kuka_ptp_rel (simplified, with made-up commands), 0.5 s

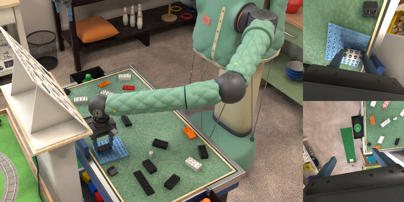R joints 104 59 -85 97 -81 105 -140, 774 -411 370, 0 0 -100, 0 100 0, 110. L joints 91 32 -102 75 93 -78 -56, 945 199 55, 0 0 -100, 99 -15 0, 56. Torso joints 561. Base. Camera 1489 1254 1198, -48 -63 -61, -80 60 1

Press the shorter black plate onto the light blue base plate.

L: PTP_REL {A1 -0.74, A2 -0.58, A3 0.21, A4 -0.80, A5 -0.33, A6 0.19, A7 -3.42}
L: GRIP(46.5)
